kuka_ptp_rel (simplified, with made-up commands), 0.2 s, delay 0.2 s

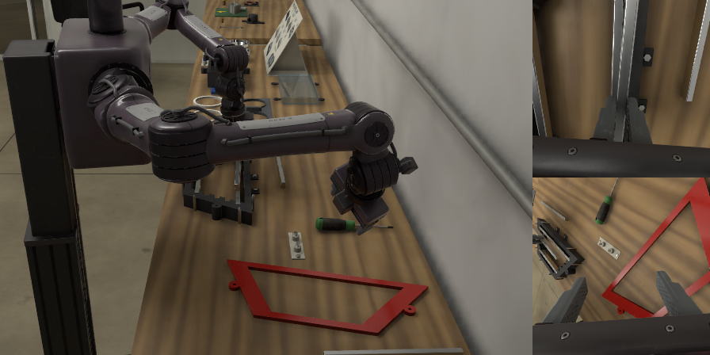R joints 119 75 -117 81 -79 48 80, 487 -379 253, 10 67 -73, 38 -71 -60, 80. L joints 105 63 -119 128 -71 -10 50, 381 241 94, 11 0 -99, 97 -21 11, 11. Torso joints 779. Base. Camera 95 -1364 845, 20 87 -45, 98 -21 2

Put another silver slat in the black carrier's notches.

R: PTP_REL {A1 -0.04, A2 -0.07, A3 -0.01, A4 -0.06, A5 0.04, A6 0.03, A7 0.01}
L: PTP_REL {A1 -1.64, A2 0.09, A3 -0.78, A4 -0.54, A5 1.59, A6 -2.04, A7 -0.83}
L: GRIP(0.3)
